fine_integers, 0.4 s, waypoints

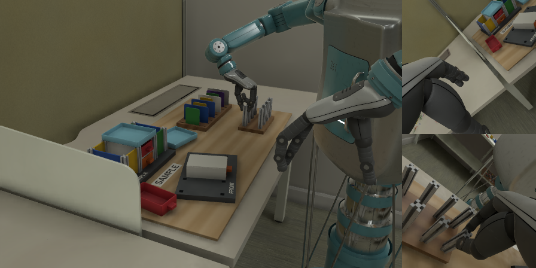R 265 -397 840, -6 4 -100, -77 64 8, 0, tips 15 35 124, 16 57 125, 6 44 70. L 329 362 1022, 0 0 -100, -87 50 0, 96, tips 15 12 123, 21 -106 124, 4 -106 125. Base. Camera 561 808 1278, -11 -91 -40, -99 11 2
26501,-39678,84006,13205,-28068,-1038,40,1518,3502,12396,1592,5709,12527,616,4375,7037,32863,36180,102152,15671,-27181,-43,9600,1522,1199,12310,2118,-10568,12423,411,-10622,12529,0,0,0

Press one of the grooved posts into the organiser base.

26495,-39675,84603,13206,-28067,-1044,0,1945,6963,10702,2291,2404,10730,619,4380,6652,32865,36180,102152,15672,-27181,-44,9600,1522,1199,12310,2118,-10568,12423,411,-10622,12529,-41,-47,-5
